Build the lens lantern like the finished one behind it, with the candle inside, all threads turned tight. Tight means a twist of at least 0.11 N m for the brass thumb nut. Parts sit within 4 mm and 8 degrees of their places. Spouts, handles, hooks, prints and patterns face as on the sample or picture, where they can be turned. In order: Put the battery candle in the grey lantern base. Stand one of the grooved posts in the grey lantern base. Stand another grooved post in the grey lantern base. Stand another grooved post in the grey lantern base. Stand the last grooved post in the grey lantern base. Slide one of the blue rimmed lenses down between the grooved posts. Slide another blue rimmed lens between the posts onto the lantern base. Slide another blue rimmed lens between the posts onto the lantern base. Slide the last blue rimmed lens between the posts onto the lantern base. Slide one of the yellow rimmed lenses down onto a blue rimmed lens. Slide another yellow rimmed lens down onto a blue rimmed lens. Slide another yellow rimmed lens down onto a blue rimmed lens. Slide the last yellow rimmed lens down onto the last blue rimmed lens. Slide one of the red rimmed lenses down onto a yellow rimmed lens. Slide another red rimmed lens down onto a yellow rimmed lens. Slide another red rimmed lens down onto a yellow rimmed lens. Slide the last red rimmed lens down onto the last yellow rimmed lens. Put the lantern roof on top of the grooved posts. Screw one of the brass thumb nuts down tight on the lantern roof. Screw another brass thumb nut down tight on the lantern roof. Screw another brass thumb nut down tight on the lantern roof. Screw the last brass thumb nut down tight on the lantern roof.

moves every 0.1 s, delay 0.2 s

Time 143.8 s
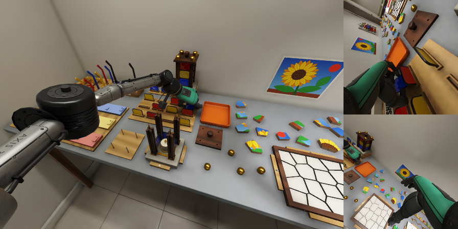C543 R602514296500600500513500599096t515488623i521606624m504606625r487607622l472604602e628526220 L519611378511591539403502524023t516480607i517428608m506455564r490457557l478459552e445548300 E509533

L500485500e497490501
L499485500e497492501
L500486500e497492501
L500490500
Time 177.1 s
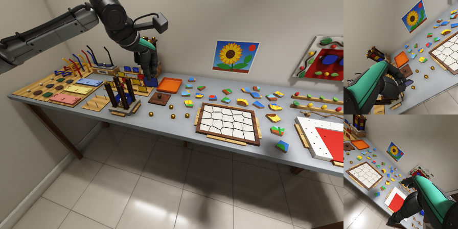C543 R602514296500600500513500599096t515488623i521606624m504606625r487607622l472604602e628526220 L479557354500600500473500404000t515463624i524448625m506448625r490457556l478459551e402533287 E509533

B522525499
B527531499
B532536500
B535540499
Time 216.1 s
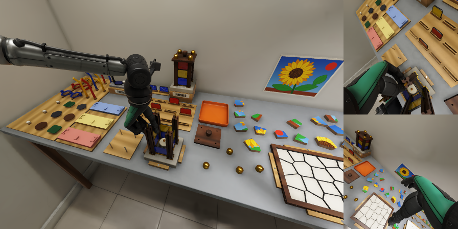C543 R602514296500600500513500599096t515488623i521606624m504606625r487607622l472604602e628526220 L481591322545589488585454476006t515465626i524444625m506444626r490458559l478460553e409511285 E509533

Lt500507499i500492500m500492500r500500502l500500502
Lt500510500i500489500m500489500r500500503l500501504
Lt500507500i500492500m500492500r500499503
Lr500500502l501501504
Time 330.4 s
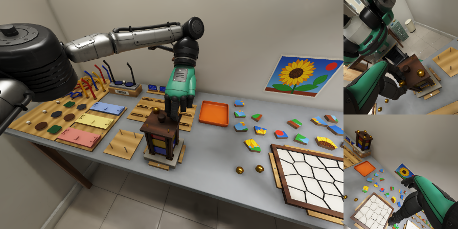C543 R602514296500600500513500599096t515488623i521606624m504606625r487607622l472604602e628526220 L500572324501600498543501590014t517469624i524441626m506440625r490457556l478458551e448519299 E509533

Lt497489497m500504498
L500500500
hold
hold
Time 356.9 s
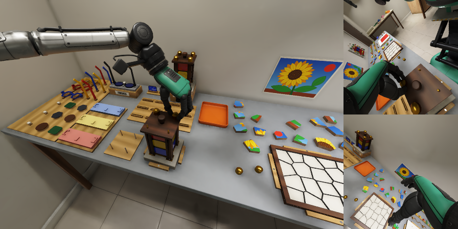C543 R602515296500600500513500599096t515488623i521606624m504606625r487607622l472604602e628526220 L501573325500600499410501543017t515471625i524438625m506439626r490460566l478461560e413518291 E509533

Lt503472490i498510496m500510495r500500497l501500497
Lt504467486i498513495m499513494l501500497
Lm499512494r500500497l501500497
Lt504469486i498515494m499513493r500500497
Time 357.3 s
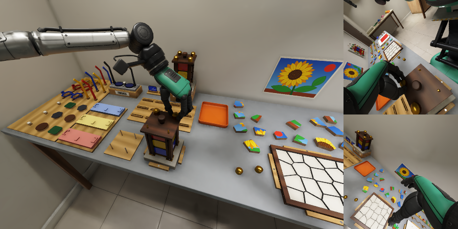C543 R602515296500600500513500599096t515488623i521606624m504606625r487607622l472604602e628526220 L501573325500600499410500543013t515468624i523439625m506441625r490460563l479461557e413518291 E509533

L501499499500501500500t505469487m500512494l501500498
L501499499500505500500t505470487r500500497l500500498
L501499499500511500500t505471488i497514495m501511495l500500498
L501499499500518500500t505472489i497513495m501510495r500499497l500500498
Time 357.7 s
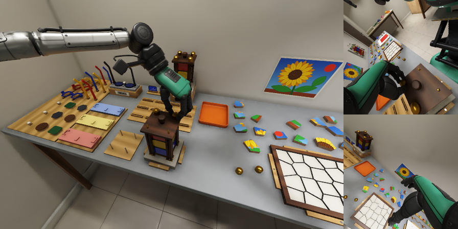C543 R602515296500600500513500599096t515488623i521606624m504606625r487607622l472604602e628526220 L501573325500600499412500547012t514468624i525440625m505442624r490460560l479461554e414519291 E509533

L501499498500522500500t503473489l500499498e518503509
L500499498500523500500t501474490m500509496r500499498
L500499498500519500500t499475490m500507496
L499499497500512500500m500506497r499499499l500499499
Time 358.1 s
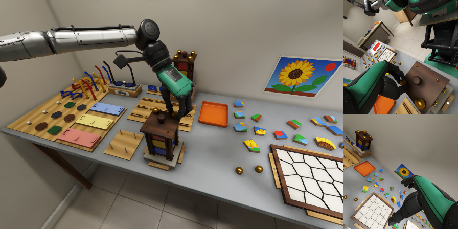C543 R602513296500600500513500599096t515488623i521606624m504606625r487607622l472604602e628526220 L501571324500600499429501570012t519468624i524438625m506444624r490459557l479460552e420519293 E509533

L499499497t497476491i497514495
Lr500499499l500499499
Lr500499499
hold
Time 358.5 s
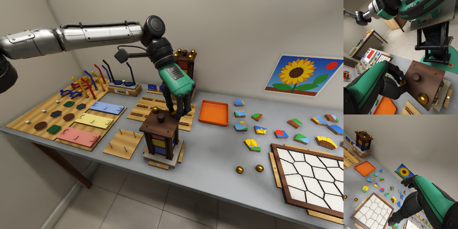C543 R602513296500600500513500599096t515488623i521606624m504606625r487607622l472604602e628526220 L501572324501600500433501575012t519467624i524438625m506444624r490458556l478459551e422520295 E509533

L499499498499506500500t496476491
L499499498499513500500
L499500498500519501500t495477491m500505498e518499505
L500500498500522501500
L499500498500521501500
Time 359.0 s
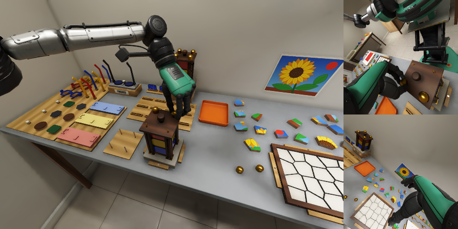C543 R602513296500600500513500599096t515488623i521606624m504606625r487607622l472604602e628526220 L501571324501600499442502581012t519467624i524437625m505444624r490457556l478458551e426520296 E509533

L499500498500518500500t494477491
L499500498500512500500
hold
Lt493478491m501503498
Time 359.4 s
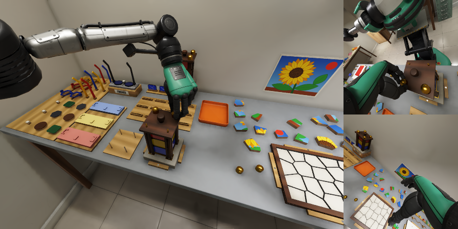C543 R602513296500600500513500599096t515488623i521606624m504606625r487607622l472604602e628526220 L501572324501600499465501594011t518467624i523437625m505444624r490457556l478458551e432521298 E509533

hold
hold
L498499498t498486495i499510497m500502499
Lt508499500i500502499m499500500
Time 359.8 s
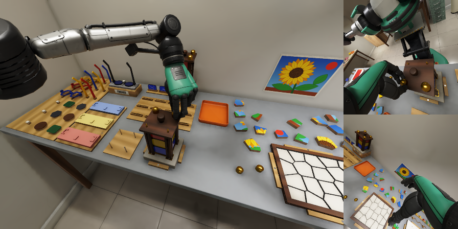C543 R602513296500600500513500599096t515488623i521606624m504606625r487607622l472604602e628526220 L501572324501600499466501594010t511466623i524438625m506444623r490457556l478458551e432521298 E509533

Lt508505502i500498500m499498501
Lt508505502i500497501m500497501
Lt509504501i500496500m500496500
Lt506502500i500496500m500497500
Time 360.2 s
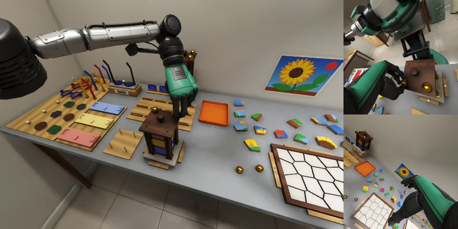C543 R602513296500600500513500599096t515488623i521606624m504606625r487607622l472604602e628526220 L501572324500600499467501594015t511469624i524437625m505443624r490457556l478458551e432521298 E509533

Lt504505500i500493500m500491500r500501502l500501501
Lt501510500i500491500m501485501r500503503l501503503
L500500500t499508500i500495500r500502506l501502505
Lt498504500m501494501r500501504
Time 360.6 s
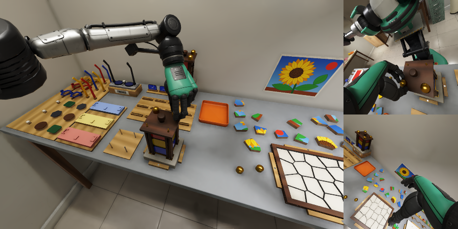C543 R602513296500600500513500599096t515488623i521606624m504606625r487607622l472604602e628526220 L501572324500600499467501594025t517474624i524431625m505436624r490458557l478459551e432521298 E509533

Lr500500503l500500502
Lr500500502l500500502
Lr500500502
Lr500500502e499510502
Lr500500502l501500502e497520503
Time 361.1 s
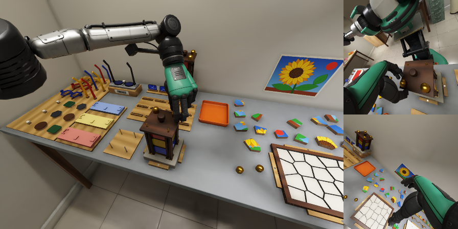C543 R602513296500600500513500599096t515488623i521606624m504606625r487607622l472604602e628526220 L501572324500600499467501594038t516480624i524427625m506427625r490460563l478461557e432521298 E509533

L500500499r500500502e498525504
Lr500500502e499526503
Ll500500501e502526503
L501500500e503526502
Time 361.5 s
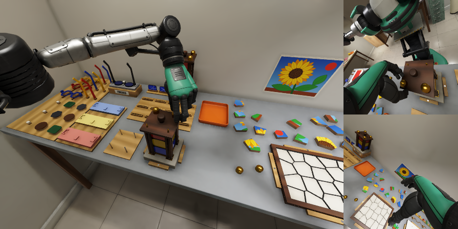C543 R602514296500600500513500599096t515488623i521606624m504606625r487607622l472604602e628526220 L501572324500600499467501594038t516480624i524427625m506427625r490460565l479461559e431530299 E509533

L501497500e504521501
L500486500e505508501
L501478499500499500500e504494501
L506481496500497500500e504493501
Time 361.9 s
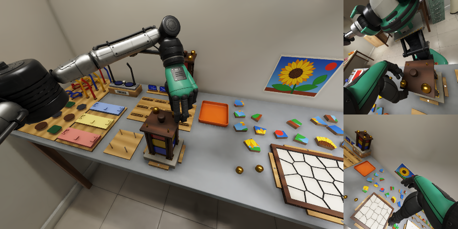C543 R602514296500600500513500599096t515488623i521606624m504606625r487607622l472604602e628526220 L501570324500600499467501594038t516480624i524427625m506427625r490460566l479461559e433538300 E509533

L514491493500491500500e502497501
L529504487500481500500e499503500
L541515482500472500500e498511500
L551522480500464499500
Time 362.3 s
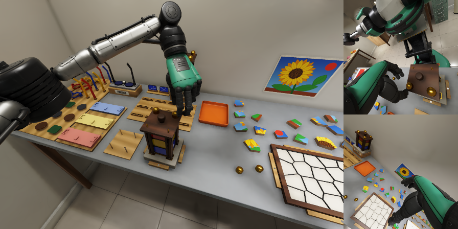C543 R602514296500600500513500599096t515488623i521606624m504606625r487607622l472604602e628526220 L505565323500600499459501591038t516480624i524427625m506427625r490460566l479461559e433537300 E509533

L556525480500459499500
L557527482500454498500
L555529484500452498500
L549529486501452498500e505495501
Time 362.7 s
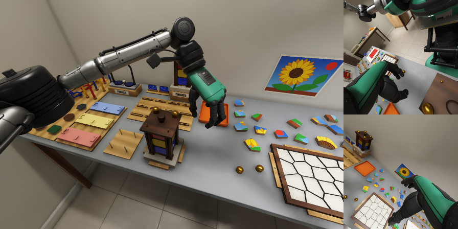C543 R602513296500600500513500599096t515488623i521606624m504606625r487607622l472604602e628526220 L528576315499600499415500552038t515480624i524427625m506427625r490460566l479461559e434542300 E509533

L543529488501453498500e512488502
L534527489500455498500e515495501
L528527488500456498500e521517500
L522528487500455499500e526526499
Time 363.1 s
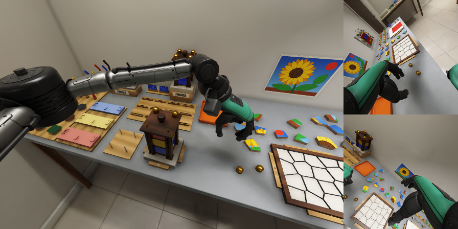C543 R602513296500600500513500599096t515488623i521606624m504606625r487607622l472604602e628526220 L545586311499600500400499496038t515480624i524427625m506427625r490460566l479461559e438540301 E509533

L518531485500452500500
L512529483501452500500
L507529479501454500500
L503526482501464499500e532517493
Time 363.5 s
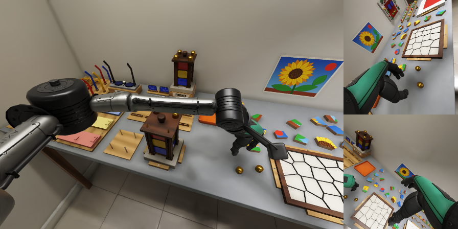C543 R602514296500600500513500599096t515488623i521606624m504606625r487607622l472604602e628526220 L553600305499600499428499431038t515480624i524427625m506427625r490460566l479461559e450549300 E509533

L500523487501477500500
L499516494501489500500
hold
L499502500500499500500
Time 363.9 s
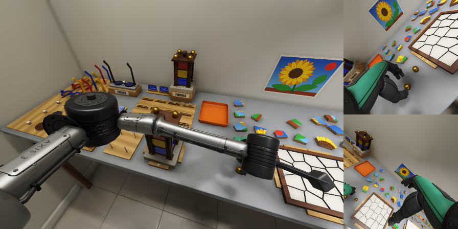C543 R602514296500600500513500599096t515488623i521606624m504606625r487607622l472604602e628526220 L554608300500600500456500410038t515480624i524427625m506427625r490460566l479461559e460555298 E509533

hold
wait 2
L499504501500500501500t500496500i500504500m500504500
L498508501500500502500t500490500i500510500m500510500
L498511501t499488500i500512500m500512500
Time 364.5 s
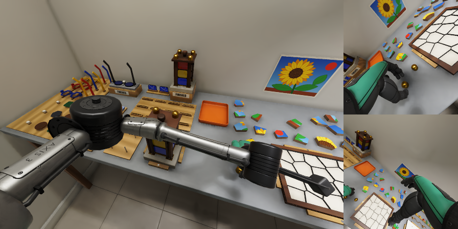C543 R602514296500600500513500599096t515488623i521606624m504606625r487607622l472604602e628526220 L554610300500600500458500409036t516479624i524428625m506428625r490460566l479461559e460555298 E509533

L499510500t499489500i500508500m500510500
L500506500t500497499i499502499m500502499r500500499
L500503500t501494497i499502498m500501498r500500497l500499498
Lt502490496i499504498m500503497l501500497
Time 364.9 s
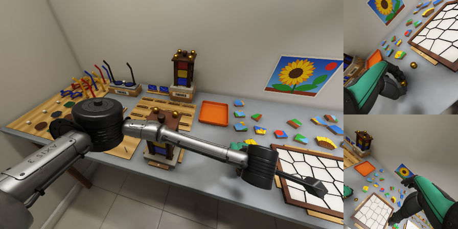C543 R602514296500600500513500599096t515488623i521606624m504606625r487607622l472604602e628526220 L553613300499600500458500409016t514469625i524438625m506438626r490460566l479461559e460557297 E509533

Lt501491498m500503499r500500497l501499497
Lt501492498m500503499r500500497l501499498
L500498500i499505499r500500497l500500498
L500488500m500504499r500500497l500500498
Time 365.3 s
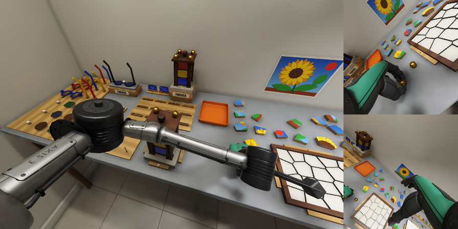C543 R602514296500600500513500599096t515488623i521606624m504606625r487607622l472604602e628526220 L553614300499600500458500409015t515468624i524438625m506438624r490460563l479460556e460557297 E509533

L500475500r500500497l500500498
L500457501e500479505
L500444500r500499498l500499498e501473505
L500438500e502472504
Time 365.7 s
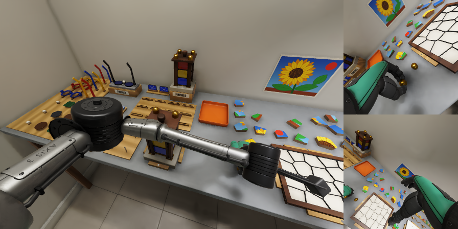C543 R602514296500600500513500599096t515488623i521606624m504606625r487607622l472604602e628526220 L553607300499600500458500409015t515468624i523438625m506438625r490460559l479460554e460553298 E509533

L500442500e503475502
L500455500499499500500t500492498r499499499l500499499e504480501
L499468501500497500500
L494477504500489500500
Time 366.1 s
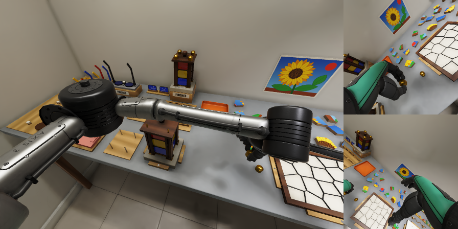C543 R602514296500600500513500599096t515488623i521606624m504606625r487607622l472604602e628526220 L553582300499600500458499409015t515468624i523438625m506438625r490459557l478459552e461543300 E509533

L487479509500481500500r500499499l500500499e503481500
L470483517500473500500e490466502
L454485525500467500500e476453502
L443487527500463500500e470448498
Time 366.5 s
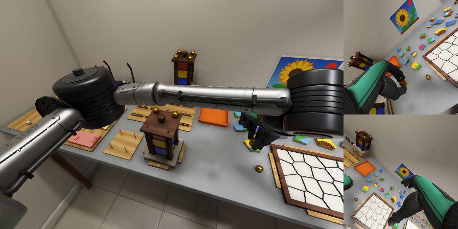C543 R602514296500600500513500599096t515488623i521606624m504606625r487607622l472604602e628526220 L550574302499600500475499403015t515468624i523438625m506438625r490458556l478458551e460535300 E509533

L439487526499461500500e470448493
Re500499498 L437487521499460501500e470449488
L437487517499458501500e473452484
L436486513500456501500e476452479
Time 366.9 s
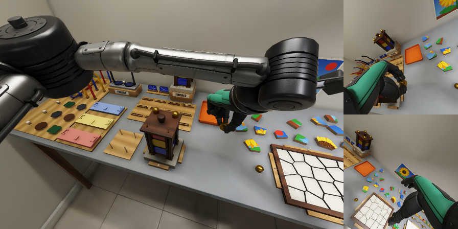C543 R602514296500600500513500599096t515488623i521606624m504606625r487607622l472604602e628526220 L527569312500600500526500404015t515468624i523438625m506438625r490458556l478458551e447515298 E509533

L436485509500454501500e479452474
L438483505500452501500e484453470
L442484500500451501500e489460470
L450484497500452501500e491471475
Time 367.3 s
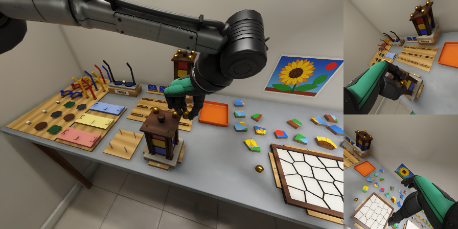C543 R602514296500600500513500599096t515488623i521606624m504606625r487607622l472604602e628526220 L502563316500600500577500436015t515468624i523438625m506438625r490458556l478458551e438496287 E509533

L458486495499455501500e494479480
L471490496499464500500e496488489
L482496497500475500500
L492509498500487501500
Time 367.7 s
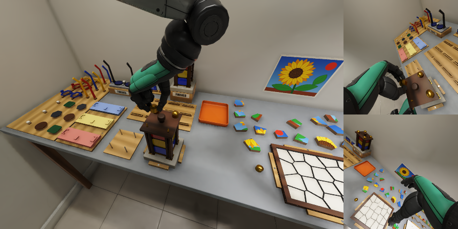C543 R602514296500600500513500599096t515488623i521606624m504606625r487607622l472604602e628525220 L483557314500600500600500495015t515468624i523438625m506438625r490458556l478458551e435486279 E509533

L497522499499495501500
L500529500
L500528501
L500517500
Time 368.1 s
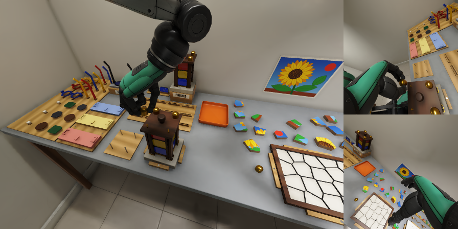C543 R602514296500600500513500599096t515488623i521606624m504606625r487607622l472604602e628526220 L480563314499600500599501512015t515468624i523438625m506438625r490458556l478458551e436489282 E509533

L500506499
hold
hold
hold
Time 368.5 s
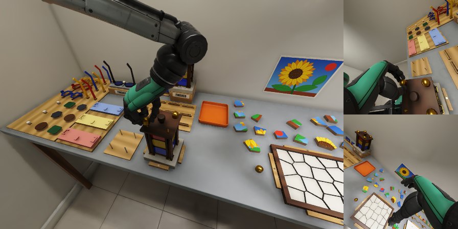C543 R602514296500600500513500599096t515488623i521606624m504606625r487607622l472604602e628526220 L480569314499600500599501512015t515468624i523438625m506438625r490458556l478458551e436490283 E509533

L500502500
L500505499
L500506499
L500505500
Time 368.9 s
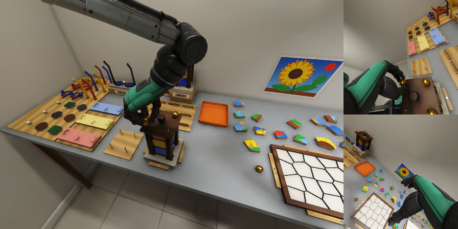C543 R602514296500600500513500599096t515488623i521606624m504606625r487607622l472604602e628526220 L480570314499600499599501511015t515468624i523438625m506438625r490458556l478458551e436491284 E509533

L500503500
hold
hold
hold
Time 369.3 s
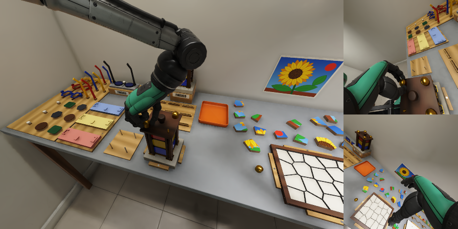C543 R602514296500600500513500599096t515488623i521606624m504606625r487607622l472604602e628526220 L480571314499600499599501511015t515468624i523438625m506438625r490458556l478458551e437491284 E509533

hold
L500502500
L500505500500502500500
L500505500500512500500
L500502500500526500500e494495494
L501500499500541500500
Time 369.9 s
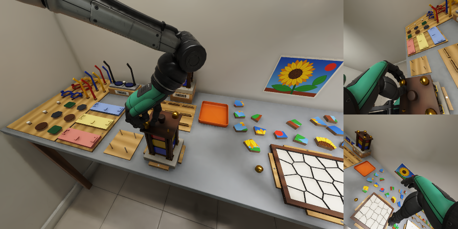C543 R602514296500600500513500599096t515488623i521606624m504606625r487607622l472604602e628526220 L480573314499600500600501501015t515468624i523438625m506439625r490458556l478458551e436492284 E509533

L500500499500552500500
L500500499500558499500e458506492
L500500499500559499500e448515492
L500500500500558499500e440527492
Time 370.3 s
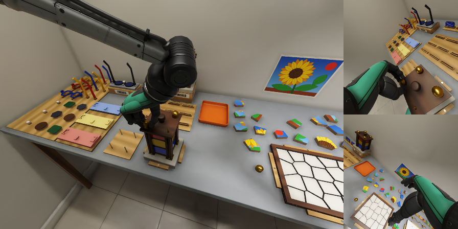C543 R602514296500600500513500599096t515488623i521606624m504606625r487607622l472604602e628526220 L480573314499600500576500435015t515468624i523438625m506438625r490458556l478458551e426490280 E509533

L499500500500558500500
L500500500500559500500e436538479
L499500500501559500500
L499500500501557499500
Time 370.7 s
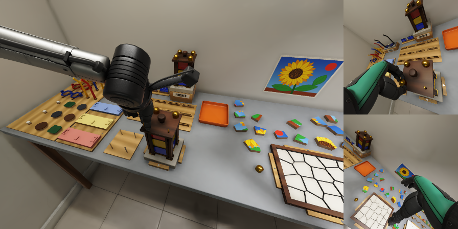C543 R602514296500600500513500599096t515488623i521606624m504606625r487607622l472604602e628526220 L480573314499600499515499401015t515468624i523438625m506438625r490458556l478458551e402502274 E509533

L499500500501554500500
L499500500500551500500
L499500501500549500500
L499500501500548499500
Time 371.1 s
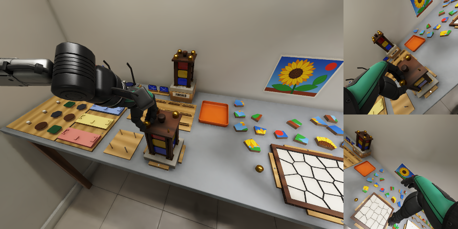C543 R602514296500600500513500599096t515488623i521606624m504606625r487607622l472604602e628526220 L479573314499600500435499424015t515468624i523438625m506438625r490458556l478458551e386517264 E509533

L500500501500548500500e499518507
L500500501499549500500t499492498i500505499r500499500e506520518
L500501501499553500500
L501501500499557500500t497493498i499507498m500501500
